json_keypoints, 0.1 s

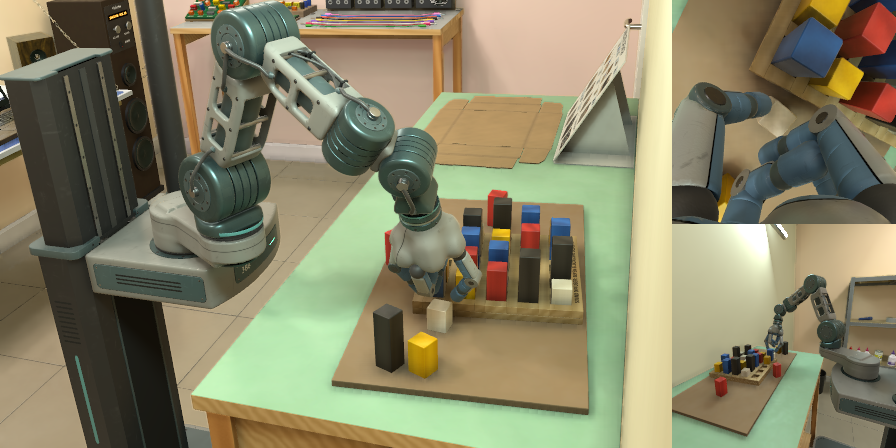R 551 -97 932, 5 37 -93, 99 -14 0, 38, tips 0 -29 158, -16 0 128, 0 28 157, 22 0 96. Base. Camera 803 -1114 1536, -34 84 -42, 94 35 -7
{"arm": {"points": [544.5, -141.5, 1042.9, 522.1, -93.0, 931.6, 579.6, -100.8, 931.7], "thumb": [0.0, -28.7, 157.6], "index": [-15.7, 0.0, 127.5], "middle": [0.0, 28.4, 157.3], "ring": [22.5, 0.0, 96.3]}, "base": [0.0, 0.0, 0.000]}

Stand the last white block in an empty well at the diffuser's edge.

{"arm": {"points": [545.3, -141.3, 1041.7, 522.7, -93.0, 930.4, 580.1, -100.7, 930.4], "thumb": [0.0, -29.0, 157.3], "index": [-19.0, 0.0, 124.9], "middle": [0.0, 28.2, 157.4], "ring": [23.4, 0.0, 98.6]}}
